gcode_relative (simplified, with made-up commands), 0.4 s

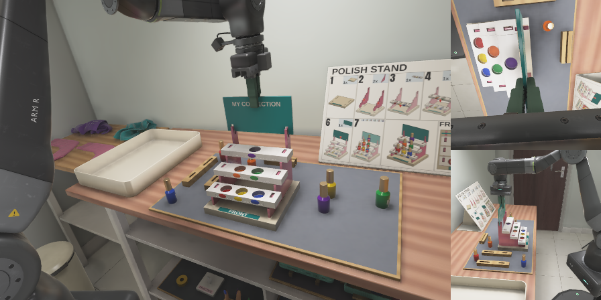R 498 -378 253, 0 0 -100, 91 -41 0, 3. Base. Camera -164 -405 436, 90 17 -41, 11 -98 -16

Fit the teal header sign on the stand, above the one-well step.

G91 G1 X0.6 Y2.2 Z-3.0 A-2.1 B1.0 C0.0 S0.0
